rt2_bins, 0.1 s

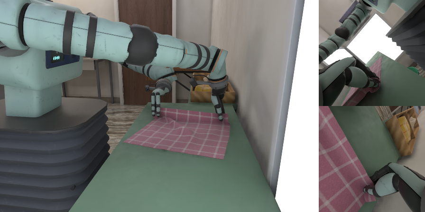R 574 124 19, 22 -34 -92, 8 94 -33, 0, tips 15 33 105, 18 46 105, 4 41 105. L 346 140 20, -2 -50 -87, 3 87 -50, 0, tips 10 -34 106, 18 -41 105, 1 -41 106. Base. Camera 489 -668 297, -15 95 -29, 99 15 -1

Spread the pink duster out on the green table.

0 128 129 127 133 130 127 237 128 127 128 128 129 128 128 130 128 128 128 128 128 128 128 255 128 128 128 128 128 128 128 128 128 128 128 128
